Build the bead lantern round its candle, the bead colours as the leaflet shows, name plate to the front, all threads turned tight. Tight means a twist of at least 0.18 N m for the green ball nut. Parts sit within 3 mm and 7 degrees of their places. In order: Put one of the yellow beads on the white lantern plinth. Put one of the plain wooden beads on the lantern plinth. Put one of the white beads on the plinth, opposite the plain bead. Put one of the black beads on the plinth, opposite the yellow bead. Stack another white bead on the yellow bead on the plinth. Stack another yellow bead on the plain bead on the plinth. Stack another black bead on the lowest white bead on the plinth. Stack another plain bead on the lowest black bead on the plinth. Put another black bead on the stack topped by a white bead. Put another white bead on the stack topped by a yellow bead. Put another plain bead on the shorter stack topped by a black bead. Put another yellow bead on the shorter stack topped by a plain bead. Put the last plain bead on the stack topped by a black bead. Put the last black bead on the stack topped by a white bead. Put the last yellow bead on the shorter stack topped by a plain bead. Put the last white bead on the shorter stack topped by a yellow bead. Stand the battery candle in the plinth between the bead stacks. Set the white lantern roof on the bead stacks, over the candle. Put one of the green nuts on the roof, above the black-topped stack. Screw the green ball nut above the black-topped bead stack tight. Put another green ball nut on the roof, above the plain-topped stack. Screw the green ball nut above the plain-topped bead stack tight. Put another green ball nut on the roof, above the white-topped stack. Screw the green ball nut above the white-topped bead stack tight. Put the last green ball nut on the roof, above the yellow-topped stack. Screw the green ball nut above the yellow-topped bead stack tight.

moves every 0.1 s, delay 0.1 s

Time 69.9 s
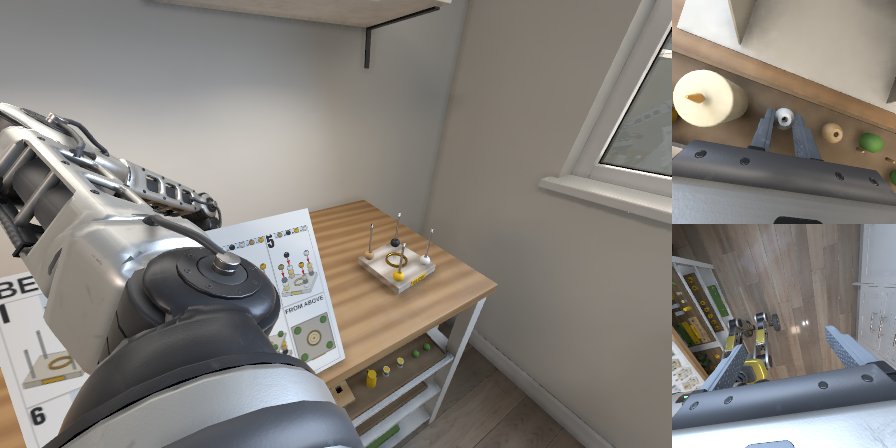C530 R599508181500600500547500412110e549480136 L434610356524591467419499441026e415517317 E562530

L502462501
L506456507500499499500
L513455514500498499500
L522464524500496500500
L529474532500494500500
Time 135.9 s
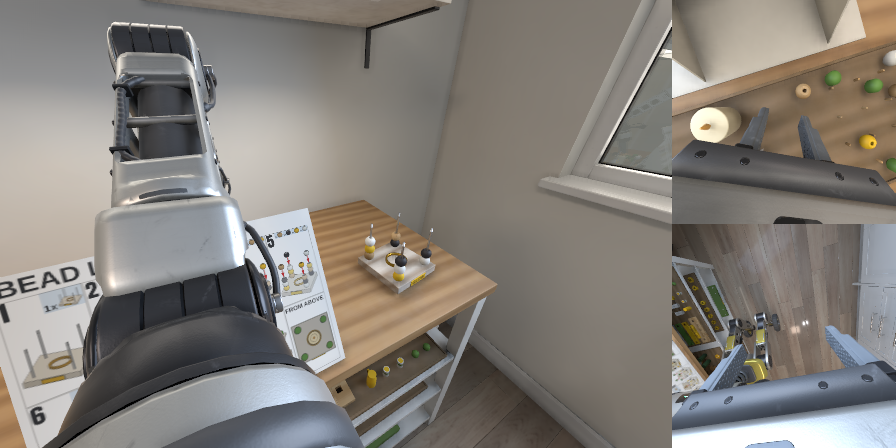C530 R599508181500600500547500412110e549480136 L424598355502591460400500494042e449496334 E562530

L483506474500482500500e500501501
L489510482500488500500
L494512489499493500500
L497511495
L499508499
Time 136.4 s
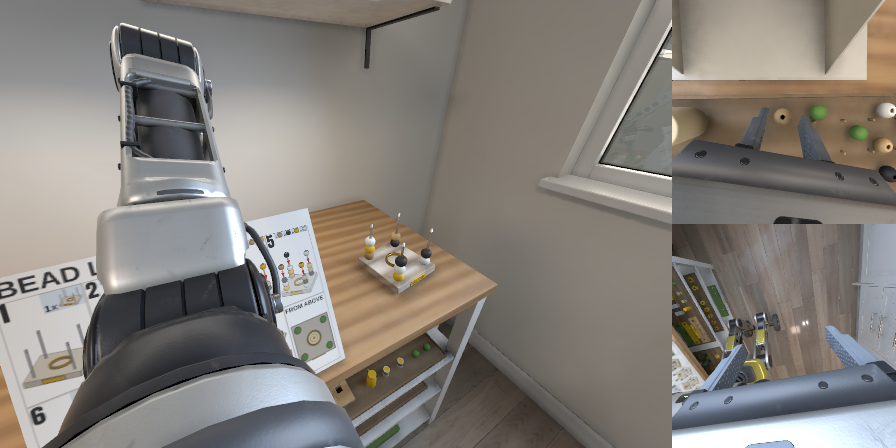C530 R599508181500600500547500412110e549480136 L418603346511591461404500473042e447499335 E562530

hold
hold
hold
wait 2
L500506500
L500513500
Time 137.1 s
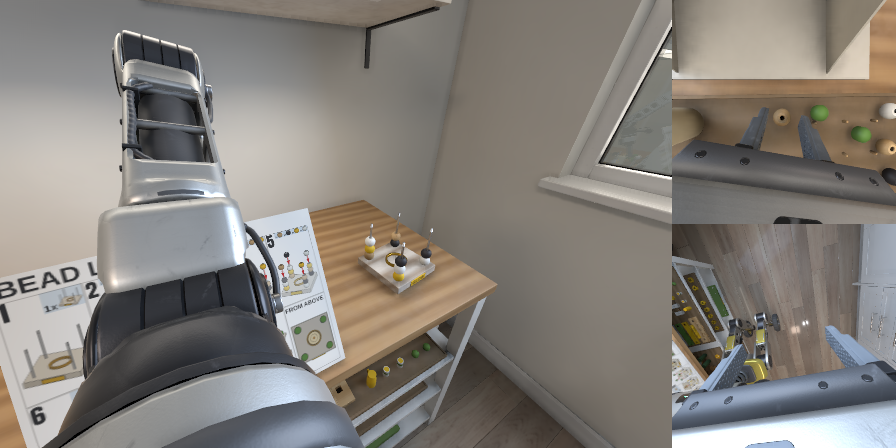C530 R599508181500600500547500412110e549480136 L418604346511591461404500473042e446500335 E562530

L500517500
L500517500
L500513501
L500508501501500500470
hold
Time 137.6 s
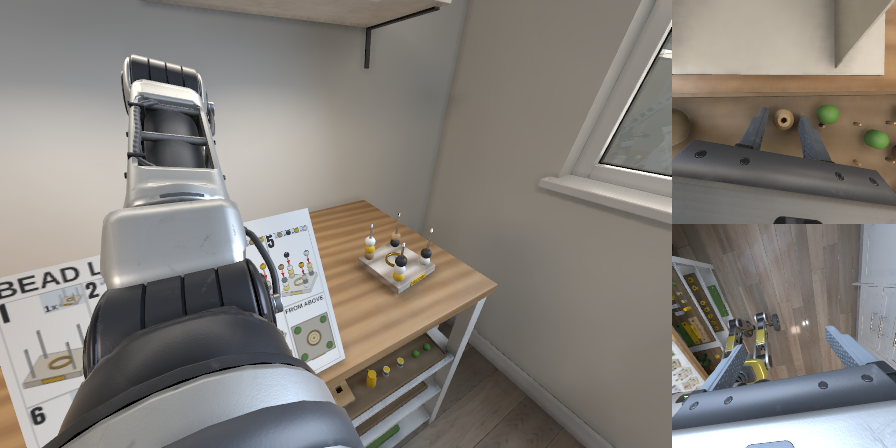C530 R599508181500600500547500412110e549480136 L418612346511591461404500473042e445505338 E562530

L501501499500500500500
hold
L500499500
L500493500
L500485500
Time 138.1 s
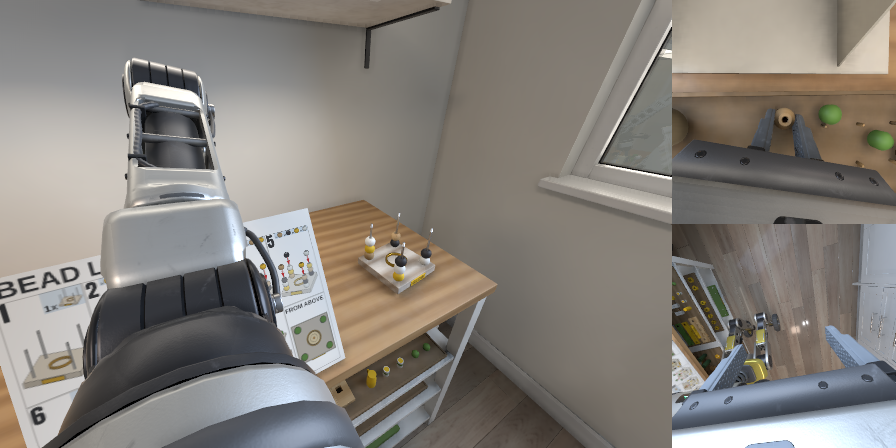C530 R599508181500600500547500412110e549480136 L418612346511591461404500473026e445505338 E562530

L501473502500502500500
L503463506500505500500
L508464515499512500500
L512472525499520500500
L515483532500525500500
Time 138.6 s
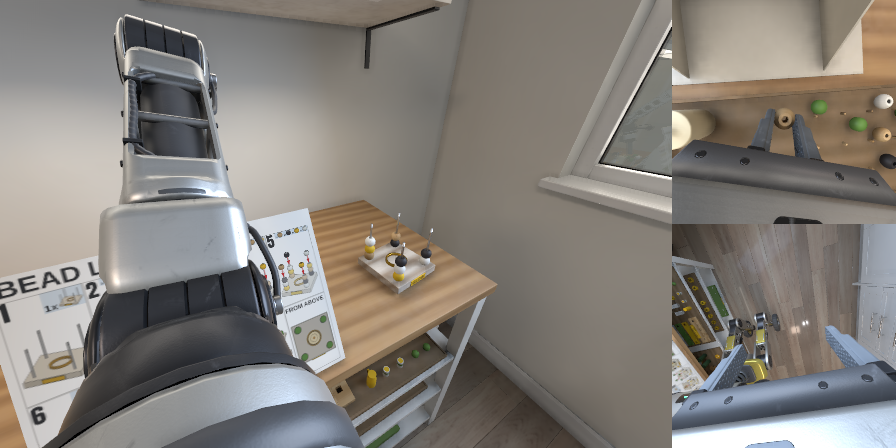C530 R599508181500600500547500412110e549480136 L420597350507591460401500483026e450496334 E562530

L517491535500528500500e510501504
L518494536500529500500
L518495537500529500500
L518495537500529500500
L518494536500529500500
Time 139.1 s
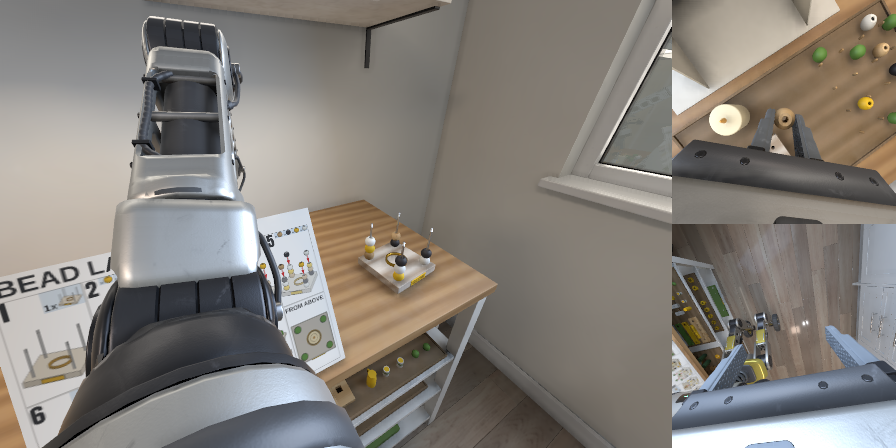C530 R599508181500600500547500412110e549480136 L430591371483591462409500541026e458497338 E562530

L519494535501529499500
L520495534501529499500
L521495532500529500500
L522494530500529500500
L524493528501529500500
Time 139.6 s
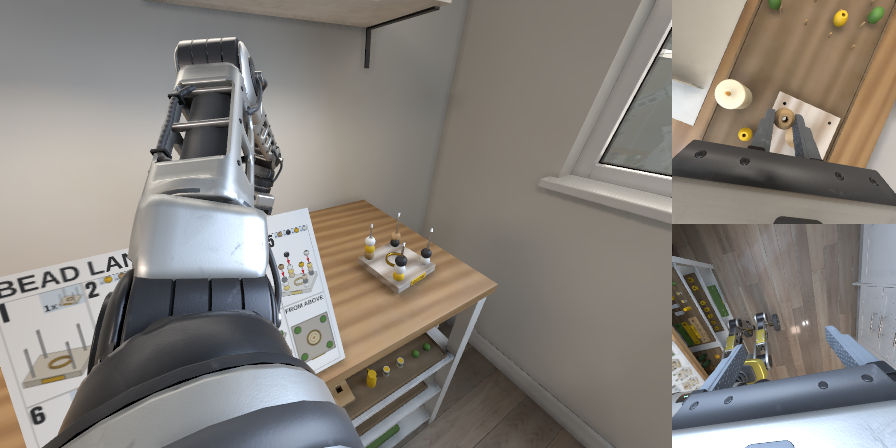C530 R599508181500600500547500412110e549480136 L441587389466591477445501583026e464500341 E562530

L525493526501529500500
L526494523500529500500
L528494521500529500500
L530493518500529500500
L531493516500529500500
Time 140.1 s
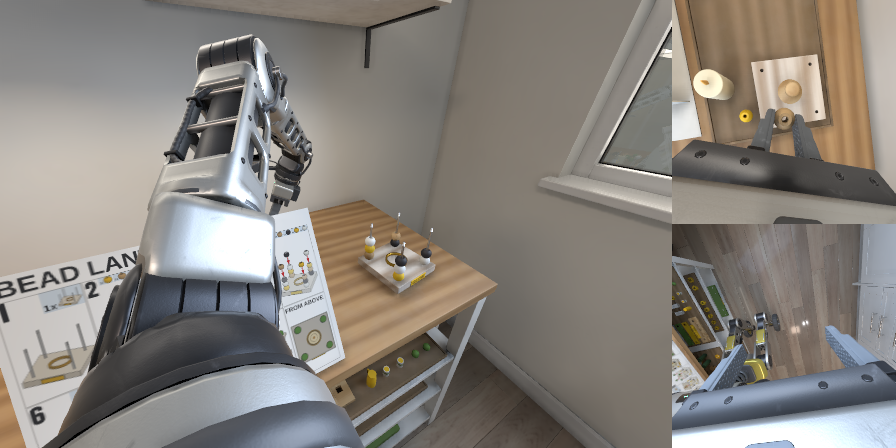C530 R599508181500600500547500412110e549480136 L456584403459591499498500600026e470498341 E562530

L532493514500529499500
L533493511500529499500
L536492508501529500500
L538492506501529500500
L539492503500529500500
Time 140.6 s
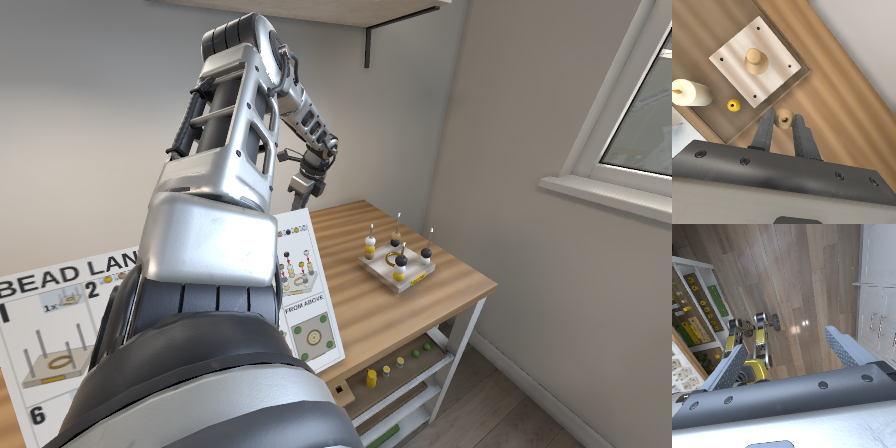C530 R599508181500600500547500412110e549480136 L473580409464591519547500588026e473494338 E562530

L540492500499529499500e491495497
L542492497500529499500e489496497
L544492494500529500500e495496497
L547491490500529500500e493499498
L549491487500528499500e494500499
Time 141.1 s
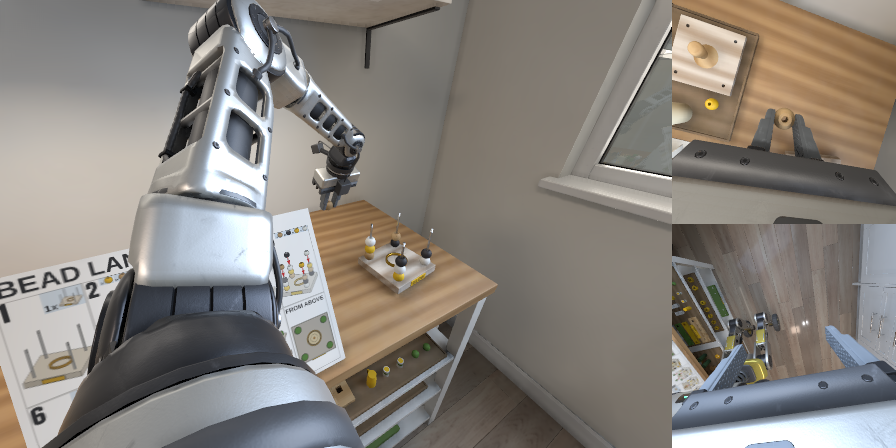C530 R599508181500600500547500412110e549480136 L496576408480591535587500549026e471491336 E562530

L549492484500528499500e499499499
L550491483500529500500
L551491482500529500500
L551491482500528500500
L551491482500528499500
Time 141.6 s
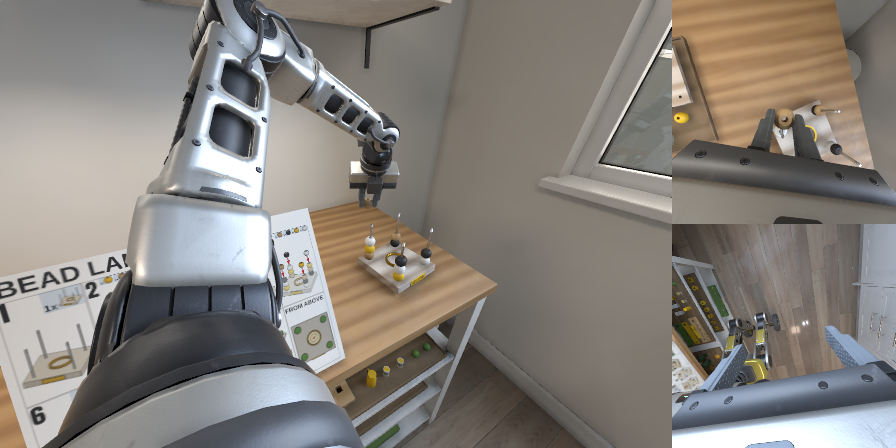C530 R599508181500600500547500412110e549480136 L527570398503591541600501490026e473491336 E562530

L550492482499528499500
L549492483499528500500
L547493484500527500500
L541499485500524499500
L533507488500519499500
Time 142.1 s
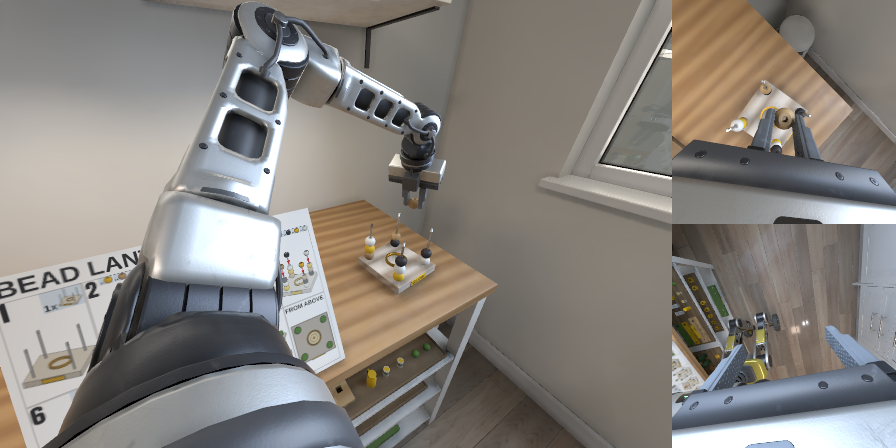C530 R599508181500600500547500412110e549480136 L551566389522592534584501445026e479494338 E562530

L521518493500512499500
L511525496500506499500
L504522498
L501514500500501500500
hold
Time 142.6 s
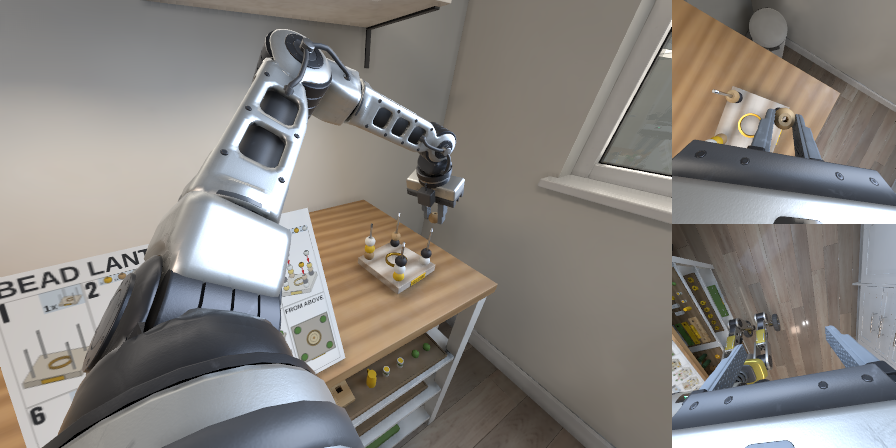C530 R599508181500600500547500412110e549480136 L562575386529591529571500429026e485499341 E562530

L499501500
hold
L500500500
hold
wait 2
L500504500
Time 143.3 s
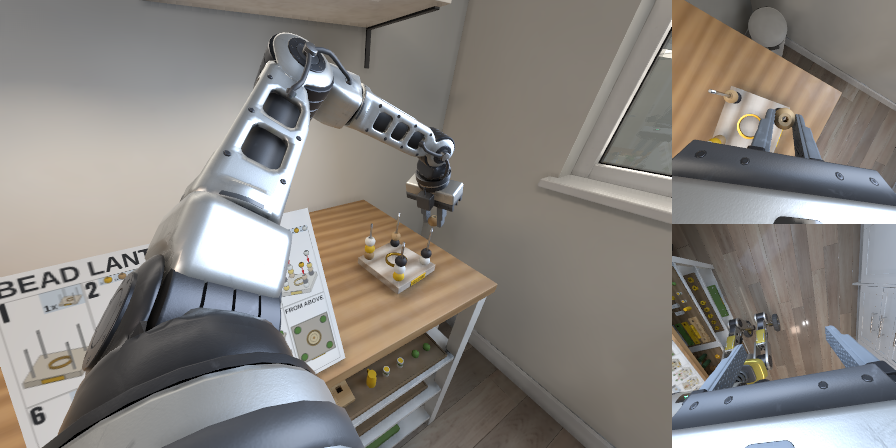C530 R599508181500600500547500412110e549480136 L562576386529591529570500429026e485500341 E562530

L499508500
L499512500
L500515500
L500522500
L500528500
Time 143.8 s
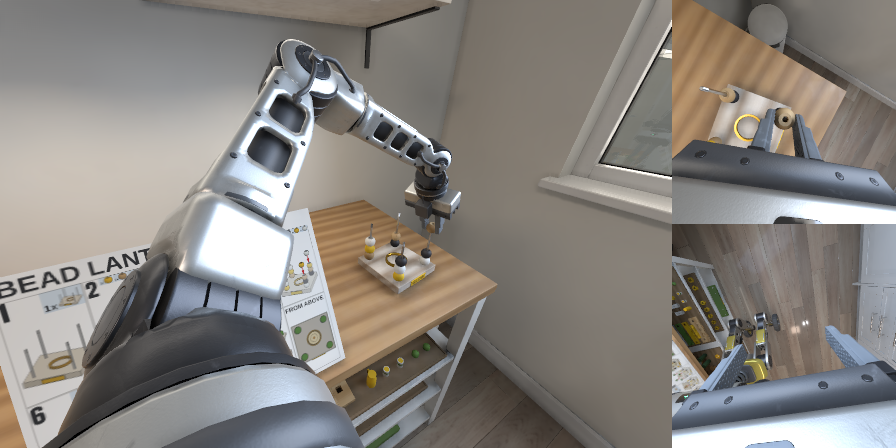C530 R599508181500600500547500412110e549480136 L562584386529591529570500429026e487502342 E562530

L500528500
L500524500
L500516500
L500509500
L500504500
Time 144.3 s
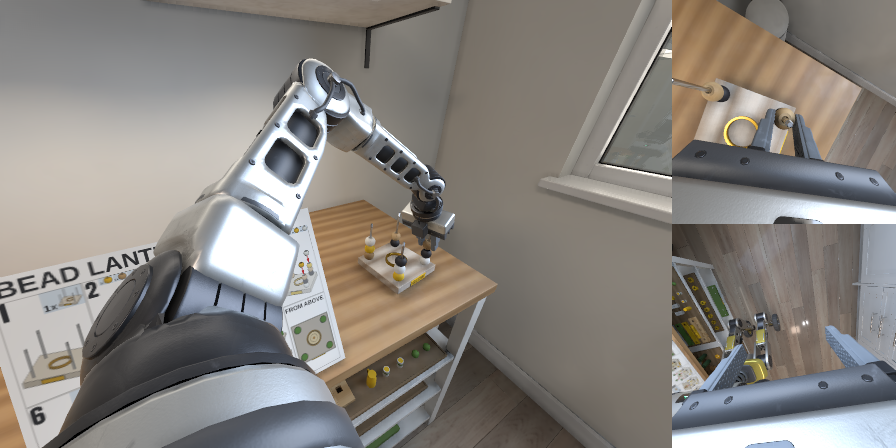C530 R599508181500600500547500412110e549480136 L562595386529591529570500429026e491506343 E562530

hold
L500500500
hold
L500500500500500500513
hold
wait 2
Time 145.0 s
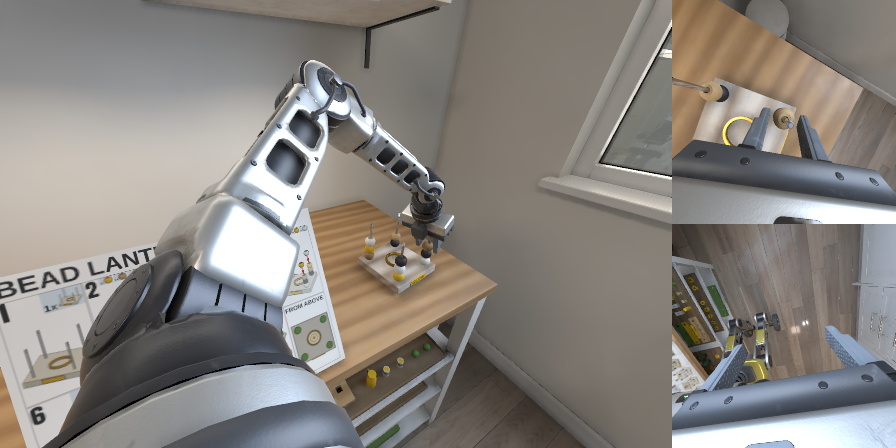C530 R599508181500600500547500412110e549480136 L562596386529591529570500429039e491506343 E562530

L500499500
L500493500
L499485500
L498472500500499500500
L495461501500497500500
L486456502500493500500
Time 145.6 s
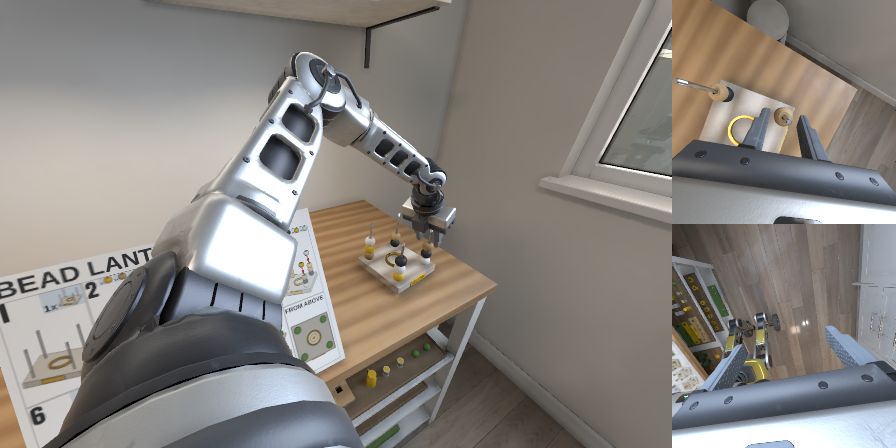C530 R599508181500600500547500412110e549480136 L561589386529591529571500429039e489503342 E562530

L475459503500488501503e476480492
L463471506500481501500
L453485508499476500500
L448498509500474500500e474491493
L447507508500473500500e475497496
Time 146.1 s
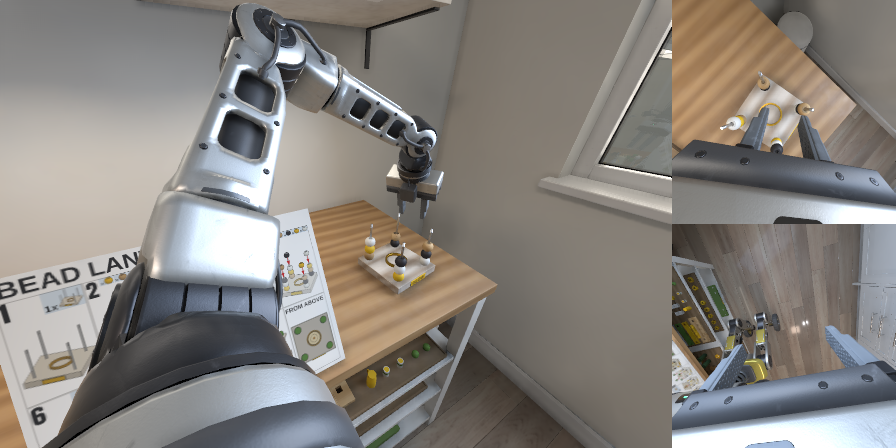C530 R599508181500600500547500412110e549480136 L545571388520591536588500452042e475493338 E562530

L447511508500473501500e479497496
L446511508500473501500e485495494
L446511508500473500500
L446511507500473500500
L446510505500473501500
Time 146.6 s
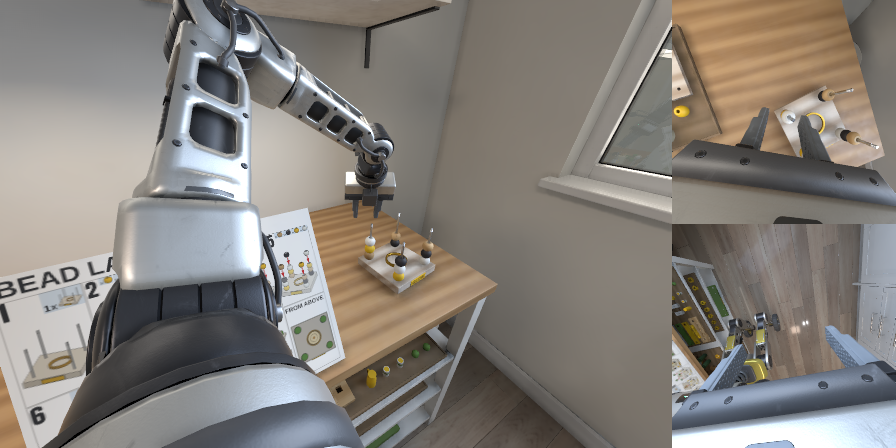C530 R599508181500600500547500412110e549480136 L513576393498591541600499506042e462490334 E562530

L446510504500473501500
L447509502500474501500
L447509500500475501500
L446509498500475500500
L446509497500475500500
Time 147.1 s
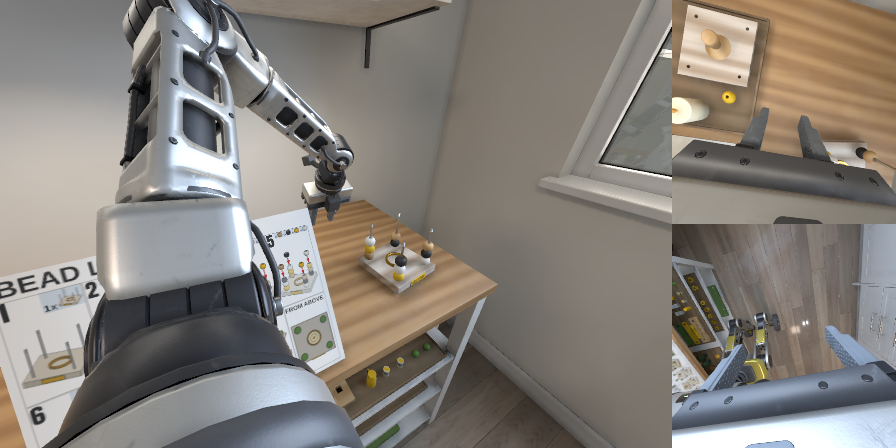C530 R599508181500600500547500412110e549480136 L486581394480591536587500550042e458488331 E562530

L446509495499475501500
L447508493499476501500
L447508492500477500500
L447507491500477500500
L447507489500477501500
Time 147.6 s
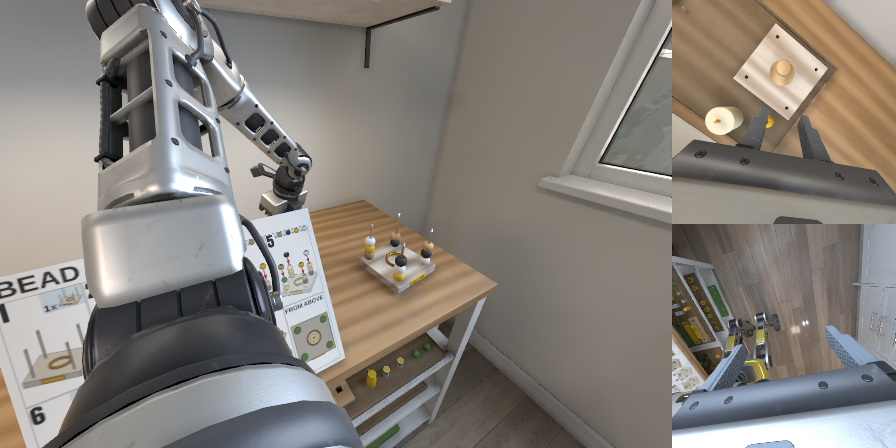C530 R599508181500600500547500412110e549480136 L453586391466592521551500586042e451489329 E562530

L448507487500477501500
L449507486500478500500
L449507484500479500500
L449506483500479500500
L449505482500480501500
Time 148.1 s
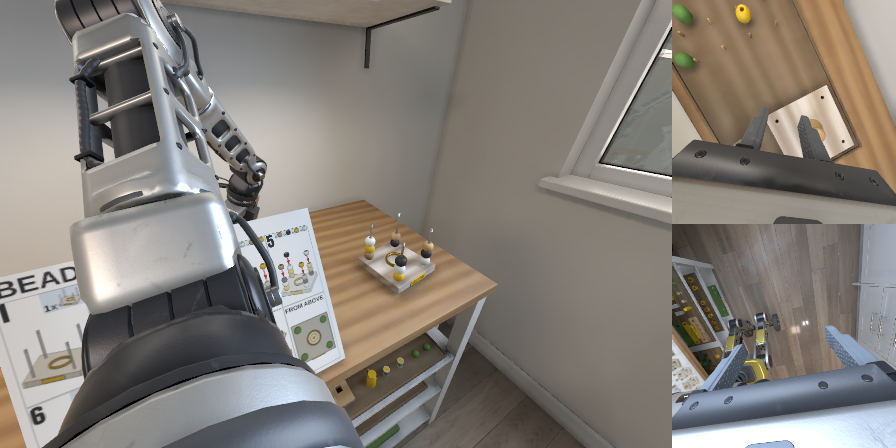C530 R599508181500600500547500412110e549480136 L427590384460592506514500599042e446490328 E562530

L450505480500480501500
L450505479500480500500
L450505479500481500500
L451506479500482500500
L456506481500483501500
